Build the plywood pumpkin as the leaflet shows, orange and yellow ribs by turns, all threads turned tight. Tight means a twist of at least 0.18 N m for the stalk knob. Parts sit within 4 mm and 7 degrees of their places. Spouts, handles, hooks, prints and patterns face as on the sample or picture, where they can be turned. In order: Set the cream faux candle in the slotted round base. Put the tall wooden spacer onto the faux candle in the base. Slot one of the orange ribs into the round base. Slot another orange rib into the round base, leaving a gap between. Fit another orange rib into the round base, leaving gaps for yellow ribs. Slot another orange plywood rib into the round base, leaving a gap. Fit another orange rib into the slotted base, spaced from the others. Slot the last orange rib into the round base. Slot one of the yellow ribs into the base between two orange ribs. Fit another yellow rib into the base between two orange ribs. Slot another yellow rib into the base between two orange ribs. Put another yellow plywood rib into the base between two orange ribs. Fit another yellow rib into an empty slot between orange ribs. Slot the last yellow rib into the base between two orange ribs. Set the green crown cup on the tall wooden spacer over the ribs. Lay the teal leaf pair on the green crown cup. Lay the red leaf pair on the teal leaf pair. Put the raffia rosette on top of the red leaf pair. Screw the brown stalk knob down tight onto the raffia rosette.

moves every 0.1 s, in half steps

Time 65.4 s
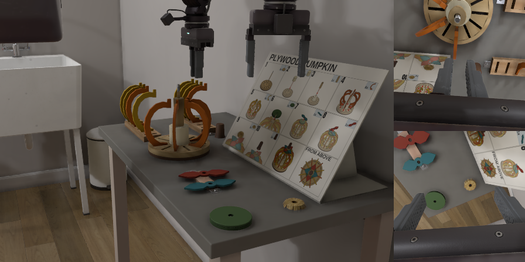C516 R540531471499600500600501507094e493440417 L498543545500600500458500591017e440448585

L427508561500498500500
L414512573e435498571
L409512579e424494569
L407512578
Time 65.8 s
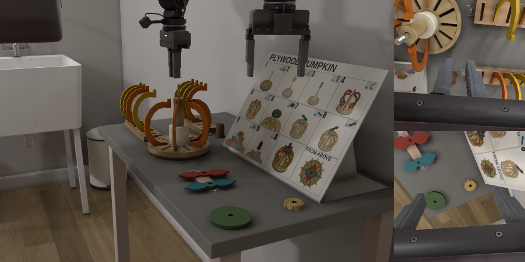C516 R540531472499600500600501507094e493440417 L483546558500600500457500590017e425448601

L407512578
L407512578
L408512577e401512546
L419514567e411514534
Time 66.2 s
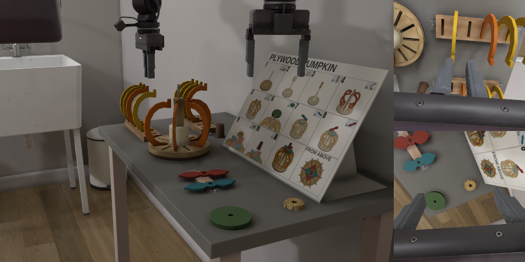C516 R540531471499600500600501507094e493440417 L461549577500600500457500590017e403450614

L435514555500498500500e426514523
L460520534
L482522514
L495516503501500501500
